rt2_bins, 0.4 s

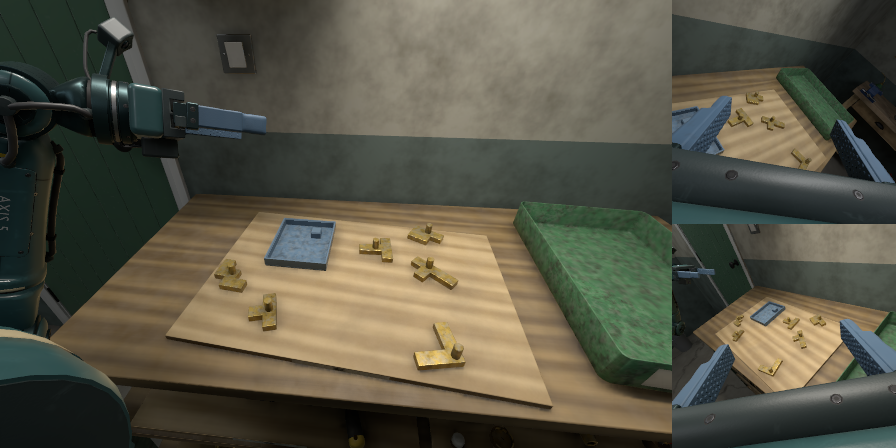R 447 -310 411, 43 85 -30, 89 -46 -4, 110. L 421 303 353, 76 -60 -27, -52 -80 31, 103. Base. Head 23 35. Camera 110 35 469, 76 33 -57, 39 -92 0

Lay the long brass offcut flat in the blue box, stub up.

0 128 128 128 128 128 128 0 161 83 84 149 135 163 140 128 128 128 128 128
